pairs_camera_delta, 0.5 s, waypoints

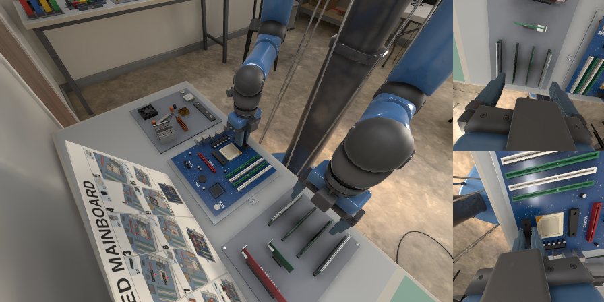R 51 -37 683, -2 62 78, -78 48 -40, 15. L 199 130 452, -3 62 78, -62 -63 47, 94. Base. Camera 556, 3 -62 -78

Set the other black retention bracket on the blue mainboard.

R: position x=+0 y=+10 z=+10 rotation rx=-0.1 ry=-0.3 rz=+0.2 grip=-6 | base forward=+0 left=+0 turn_left=+0.0
